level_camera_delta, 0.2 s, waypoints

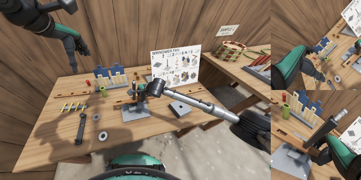R 35 455 335, -6 100 -1, -22 0 98, 30, tips 15 23 124, 24 68 126, 7 68 125, -10 43 56, -22 42 51. L -209 188 317, 0 100 -1, -1 -1 -100, 96, tips 15 12 123, 21 -106 124, 4 -106 125, -12 -107 122, -28 -104 102. Base. Head 1 42. Camera 560, 0 75 66, 100 0 0

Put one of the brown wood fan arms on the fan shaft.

R500523500500500500485t504530490i498485495m499487495r500500500l501500500 L500500500 B500500500
